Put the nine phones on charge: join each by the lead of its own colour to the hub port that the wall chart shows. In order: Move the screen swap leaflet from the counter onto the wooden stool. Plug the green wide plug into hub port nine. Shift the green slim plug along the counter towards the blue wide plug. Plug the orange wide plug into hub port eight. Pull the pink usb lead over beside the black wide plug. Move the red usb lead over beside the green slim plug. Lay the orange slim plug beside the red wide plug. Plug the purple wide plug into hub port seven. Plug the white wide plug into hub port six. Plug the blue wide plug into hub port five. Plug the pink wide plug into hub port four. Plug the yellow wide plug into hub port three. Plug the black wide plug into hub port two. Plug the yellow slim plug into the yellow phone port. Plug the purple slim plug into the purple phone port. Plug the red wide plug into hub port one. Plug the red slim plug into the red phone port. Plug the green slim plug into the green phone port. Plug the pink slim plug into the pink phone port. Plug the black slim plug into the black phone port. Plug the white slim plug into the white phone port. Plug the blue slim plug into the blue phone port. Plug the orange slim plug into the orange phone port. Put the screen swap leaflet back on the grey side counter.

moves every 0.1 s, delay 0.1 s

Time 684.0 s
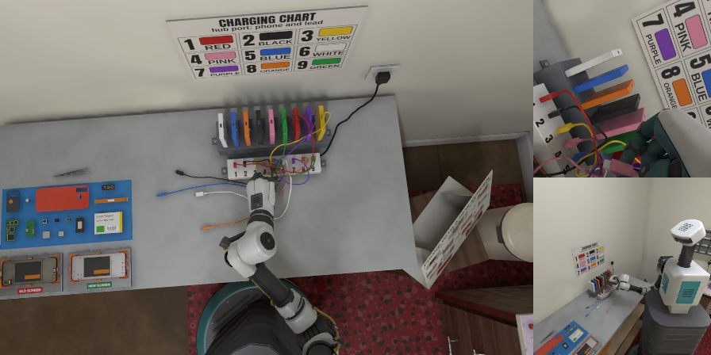C580 R500777291543583536471475593000t516536605i518556608m507545562r490543556l478542551e526774191

R492480510512522476500
R493485508514517477500
R495490506512510483500
R498496502506504492500t501512495
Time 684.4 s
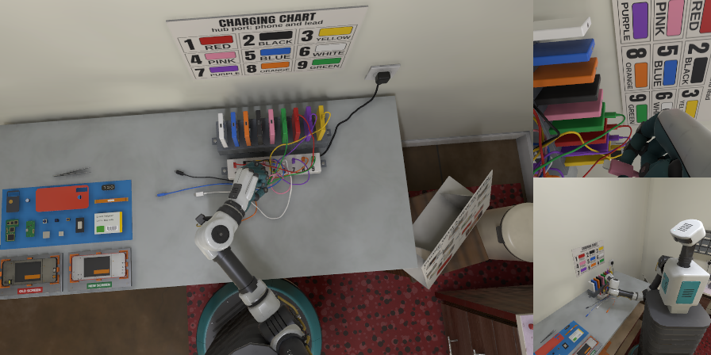C580 R499767296577557528492465593000t516536605i518556608m507545562r490543556l478542551e506772197

hold
hold
hold
hold
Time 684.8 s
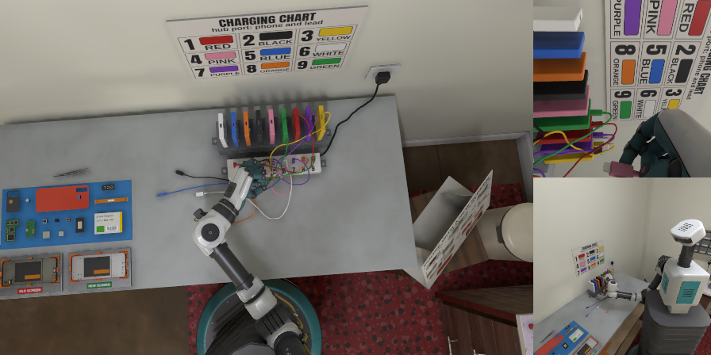C580 R498766297582550528492461592000t514535606i519556608m507545562r490543556l478542551e505771198

R500499510501501500500
R500497521502501500500
R501495534503501501500
R502494544504501501500
